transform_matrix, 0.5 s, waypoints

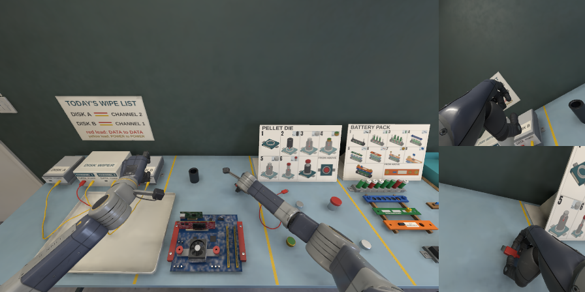R 667 -102 -5, 13 23 -96, 88 -48 1, 5, tips 18 32 106, 18 60 107, 6 44 70, -10 40 62, -21 40 56. L 561 269 243, 67 6 -74, -74 -6 -67, 15, tips 17 -25 106, 17 -69 107, 6 -43 75, -10 -40 66, -21 -39 60. Base. Head 0 37. Camera 119 1 686, 79 0 -61, 0 -100 0
right matrix: 0.458 0.879 0.131 0.667 0.849 -0.477 0.228 -0.102 0.263 0.007 -0.965 -0.005; gripper: 0.005; thumb: 0.018 0.032 0.106; index: 0.018 0.060 0.107; middle: 0.006 0.044 0.070; ring: -0.010 0.040 0.062; little: -0.021 0.040 0.056
left matrix: 0.088 -0.738 0.669 0.561 -0.996 -0.061 0.064 0.269 -0.006 -0.672 -0.741 0.243; gripper: 0.015; thumb: 0.017 -0.025 0.106; index: 0.017 -0.069 0.107; middle: 0.006 -0.043 0.075; ring: -0.010 -0.040 0.066; little: -0.021 -0.039 0.060
base: 0.000 0.000 0.000
head: 0.002 0.651

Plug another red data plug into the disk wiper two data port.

right matrix: 0.454 0.882 0.123 0.664 0.853 -0.471 0.227 -0.106 0.258 0.002 -0.966 0.036; gripper: 0.000; thumb: 0.018 0.043 0.101; index: 0.021 0.046 0.101; middle: 0.007 0.044 0.064; ring: -0.010 0.041 0.058; little: -0.021 0.041 0.052
left matrix: 0.086 -0.738 0.669 0.562 -0.996 -0.059 0.064 0.269 -0.008 -0.672 -0.741 0.243; gripper: 0.016; ring: -0.010 -0.040 0.067
base: 0.000 -0.001 0.000
